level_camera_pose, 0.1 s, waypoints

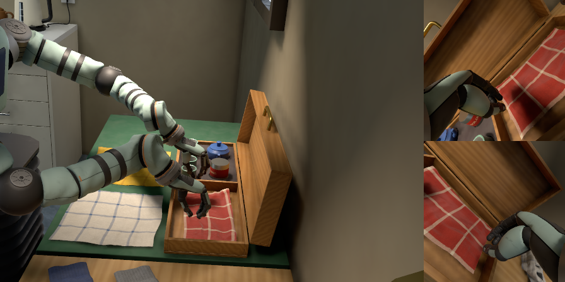R 4 617 980, 12 99 0, 99 -12 0, 8, tips 13 30 104, 18 49 105, 4 51 105. L 2 616 1177, 13 99 0, -99 13 -1, 6, tips 13 -31 105, 18 -48 105, 3 -50 105. Base. Camera 1483, 3 40 92, 100 -8 0
R501654495512599500599488500008t500500500i500500500m500500500 L501654544513599500401513499006t500500500i500500500m500500500 B500500500

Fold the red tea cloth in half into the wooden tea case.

R509657495513599500599487500000t499500501i500499501m500498501 L508656544512599500401512499006t500501500i500499500m500502500 B500499500
